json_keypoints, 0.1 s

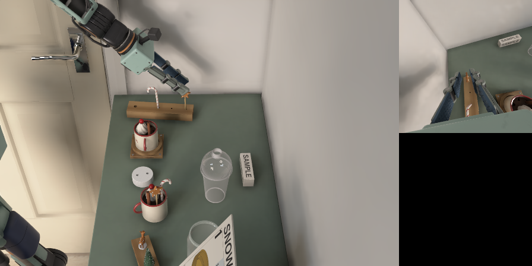R 487 411 978, 68 13 -72, 15 -99 -3, 27. Camera 632 -671 1842, -6 72 -69, 100 9 1
{"arm": {"points": [405.0, 396.3, 1064.6, 483.4, 434.6, 979.0, 490.6, 388.2, 977.7]}}

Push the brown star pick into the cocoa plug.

{"arm": {"points": [407.9, 395.1, 1050.3, 487.2, 434.9, 966.2, 494.8, 388.6, 964.5]}}
